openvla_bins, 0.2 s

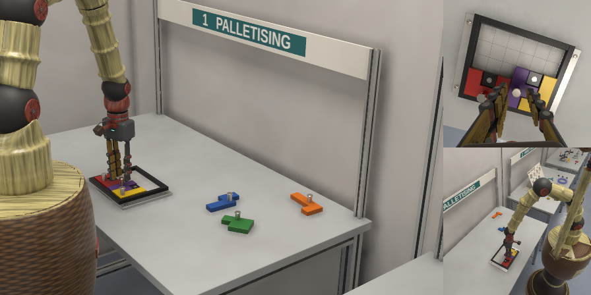R -311 79 1965, 0 93 38, 83 21 -52, 34. Base. Camera 888, 1 -93 -38

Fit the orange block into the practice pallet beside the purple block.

133 116 122 128 131 129 70 128 128 128
